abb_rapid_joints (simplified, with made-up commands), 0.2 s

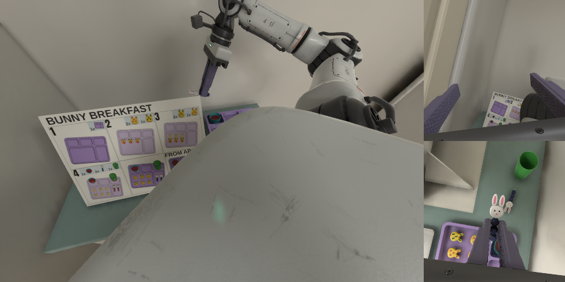R joints 126 93 -108 101 -76 93 -36, 398 -466 1059, 23 25 -94, 73 -68 0, 14. L joints -14 18 125 128 -24 102 10, 94 358 1248, 82 -52 24, -58 -73 37, 128. Torso joints 386. Base. Head -58 50. Camera 110 -66 1351, 34 -55 -77, -85 -53 0
T_ROB_R: MoveAbsJ [126.1,93.4,-107.6,101.1,-76.0,92.6,-36.5], v10, fine, tool0;
T_ROB_R: g_MoveTo 13.7;
T_ROB_L: MoveAbsJ [-13.7,18.5,125.3,128.1,-23.6,102.2,9.9], v10, fine, tool0;
T_ROB_L: g_MoveTo 128.0;
Set_torso [386.2];
Set_base [0.0,0.0,0.0];
Set_head [-58.0,50.0];

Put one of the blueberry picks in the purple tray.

T_ROB_R: MoveAbsJ [126.1,93.3,-107.6,101.1,-76.0,92.6,-36.4], v400, fine, tool0;
T_ROB_R: g_MoveTo 11.8;
T_ROB_L: MoveAbsJ [-13.7,18.4,125.4,128.2,-23.6,102.2,9.9], v200, fine, tool0;
Set_base [-4.7,0.9,-5.8];
